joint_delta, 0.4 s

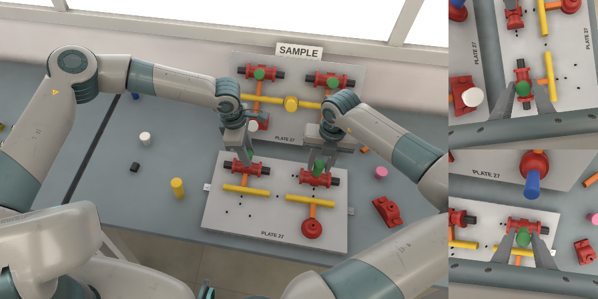R joints 93 59 -99 105 -91 83 -133, 580 -371 91, 0 0 -100, -1 -100 0, 38. L joints 99 1 -109 85 103 -58 -10, 581 -164 92, 0 -24 -97, -100 1 0, 38. Torso joints 721. Base. Camera 14 -218 964, 55 12 -83, 18 -98 -2

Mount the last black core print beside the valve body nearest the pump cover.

R514501507502511516500500 L510503509503508490498500 B500500500
